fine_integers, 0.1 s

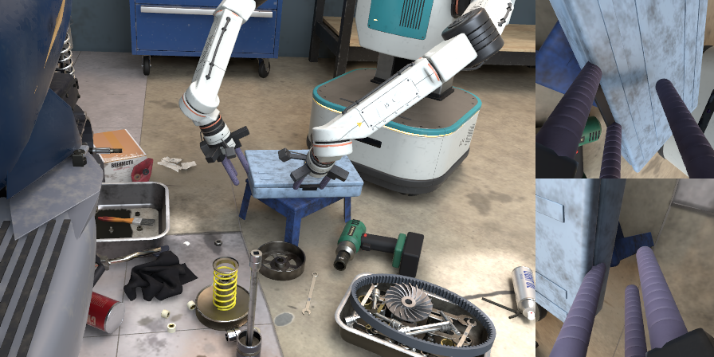R 654 -164 144, -33 33 -88, 93 30 -23, 40. L 598 21 180, -46 -45 -77, -55 -54 64, 65. Camera 1700 626 862, -73 -48 -48, -59 81 7
65418,-16429,14370,-16226,-21028,-876,4003,59766,2131,18035,22847,-9564,-3457,6463

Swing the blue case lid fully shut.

65403,-16381,14351,-16228,-21013,-892,4010,59804,2122,17248,22887,-9554,-3434,6463
